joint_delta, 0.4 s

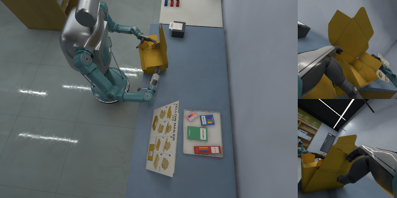R joints 49 25 -7 71 115 -80 -55, 584 -167 892, -3 84 -54, 38 51 77, 62, tips 15 8 124, 21 85 125, 4 86 125. L joints 4 23 -7 119 89 -32 14, 475 96 847, 13 -98 -12, -98 -10 -18, 96, tips 15 37 106, 21 -130 107, 6 -131 108. Torso joints 179. Base. Camera 646 -768 1920, -7 35 -93, 99 13 -3

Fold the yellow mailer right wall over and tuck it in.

R503499498497499500500501t500500500i500502501m500500500 L497499496489493499537500t490480514i501499499m482505501
